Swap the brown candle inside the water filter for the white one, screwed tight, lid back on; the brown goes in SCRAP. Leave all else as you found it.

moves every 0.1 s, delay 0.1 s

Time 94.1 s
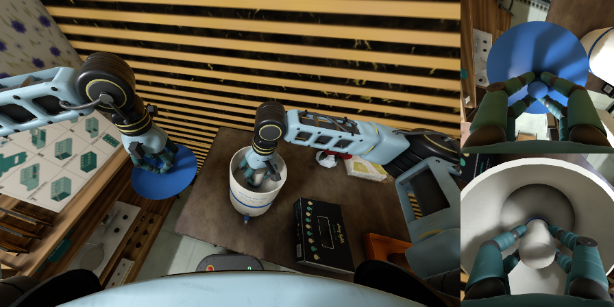C552 R524610313500600500400500490029t519478630i519523630m481523630r481477631e598562293 L457585306500600500600500502007t519513630i519489630m481493630r481507630e388536272

R500498499500578500500 Li503522488m504510495r504488494
R500498499501579500500e499503500 Li503522488m504510495r504488494
R500498499501579500500 Li503522488m504510495r504488494
R500498499501579500500 Li503522488m504510495r504488494
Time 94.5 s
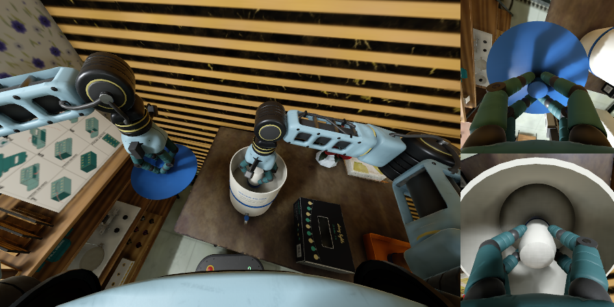C552 R524610313500600500426500567029t519478630i519523630m481523630r481477631e597564292 L457585306500600500600500502007t519513630i519489630m481493630r481507630e388536273

R500498499500578500500 Li503522488m504510495r504488494
R500498499500578500500 Li503522488m504510495r504488494
R500498499500578500500e499504500 Li503522488m504510495r504488494
R500498499501578500500 Li503522488m504510495r504488494
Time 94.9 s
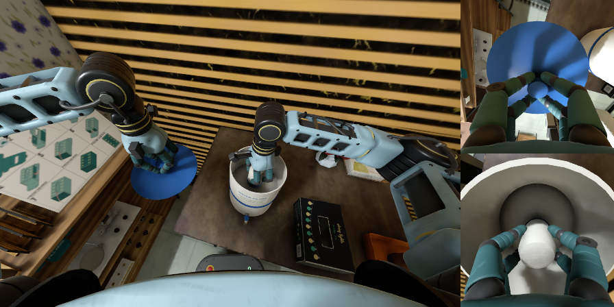C552 R524610313500600500500500600029t519478630i519523630m481523630r481477631e597566292 L457585306500600500600500502007t519513630i519489630m481493630r481507630e388536273

R500498499501578500500 Li503522488m504510495r504488494
R500498499501578500500 Li503522488m504510495r504488494
R500498499500577501500 Li503522488m504510495r504488494
R500498499500567500500e500504499 Li503522488m504510495r504488494
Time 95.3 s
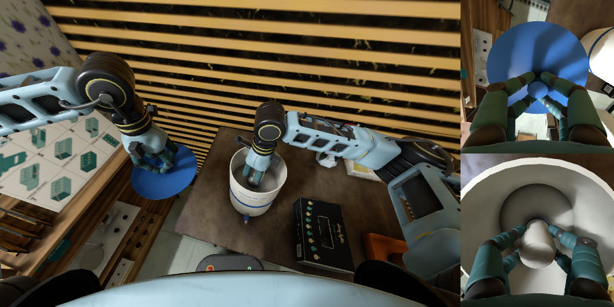C552 R524610313501600500574499568029t519478630i519523631m481523630r481477631e597568292 L457584306500600500600500502007t519513630i519489630m481493630r481507630e388536273

R500498499500554500500t499517494i501473489m501473489r501526489 Li503522488m504510495r504488494
R500498499501535500500t500506498i500490497m500491497r500509497 Li503522488m504510495r504488494
R500498499501519500500t500499500i500501500m500501500r500499500 Li503522488m504510495r504488494
R500498499501506500500t500497500i500503500m500503500r500497500 Li503522488m504510495r504488494
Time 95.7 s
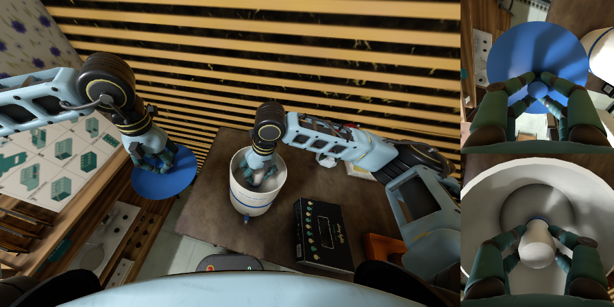C552 R524611313500600500598500518031t520477630i519524631m481524631r481476631e596569292 L457585306500600500600500502007t519513630i519489630m481493630r481507630e388536273

R500499499500496500500t500495500i500505500m500504500r500495500 Li503522488m504510495r504488494
R500499499500482500500t499493500i500507500m500507500r500493500 Li503522488m504510495r504488494
R500499499500468500500t499493500i500506500m500507500 Li503522488m504510495r504488494
R500500499500449500500t499496500i500503500m500504500r500497500 Li503522488m504510495r504488494
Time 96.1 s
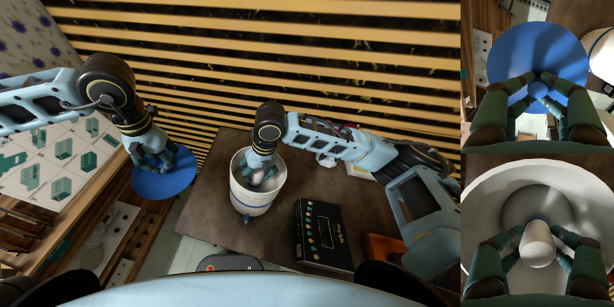C552 R524610313500600501597500524043t519471631i519530631m481529631r481470631e596568292 L457585306500600500600500502007t519513630i519489630m481493630r481507630e388536273

R500500499500435500500 Li503522488m504510495r504488494
R501500498500424500500 Li503522488m504510495r504488494
R501500498500420500500e500491502 Li503522488m504510495r504488494
R501499499500417499500 Li503522488m504510495r504488494
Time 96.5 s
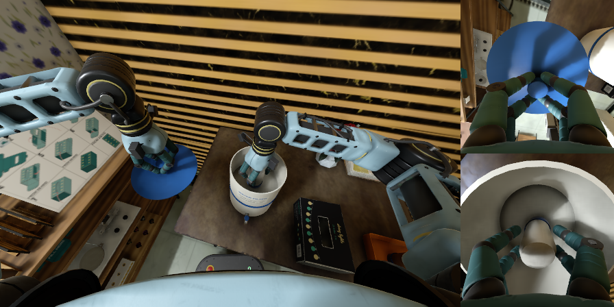C552 R524610313500600501561500579047t519468631i519532631m481532631r481469631e597567292 L457585306500600500600500502007t519513630i519489630m481493630r481507630e389536273

R501499499500417499500 Li503522488m504510495r504488494
R500499499499417500500 Li503522488m504510495r504488494
R500499499499417500500 Li503522488m504510495r504488494
R501500499499417500500 Li503522488m504510495r504488494
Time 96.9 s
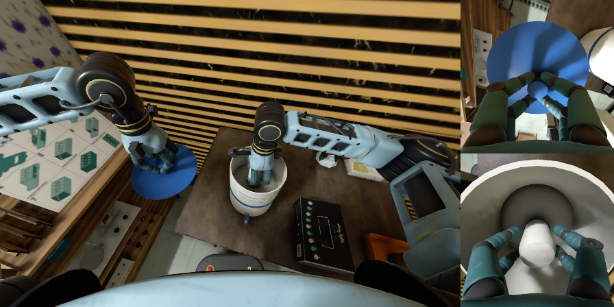C552 R524610313500600500478500597047t518468631i519532631m481532631r481469631e597565293 L457584306500600500600500502007t519513630i519489630m481493630r481507630e389536273

R501500499500417500500e501492501 Li503522488m504510495r504488494
R501500499500417500500 Li503522488m504510495r504488494
R500499499500417500500 Li503522488m504510495r504488494
R500499499500417500500 Li503522488m504510495r504488494
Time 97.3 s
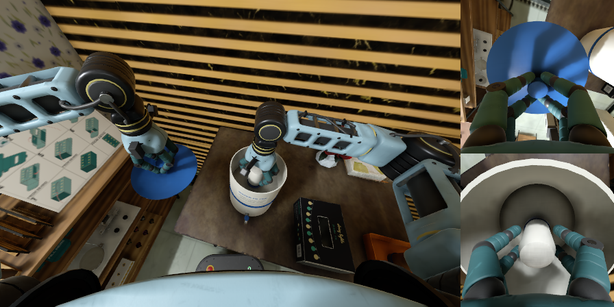C552 R524610313500600500410500545047t518468631i519532631m481532631r481469631e598563293 L457585306500600500600500502007t519513630i519489630m481493630r481507630e388536273

R500499499500416500500 Li503522488m504510495r504488494
R500499499500416500500 Li503522488m504510495r504488494
R501500499500416500500e500493501 Li503522488m504510495r504488494
R501500499500417500500 Li503522488m504510495r504488494
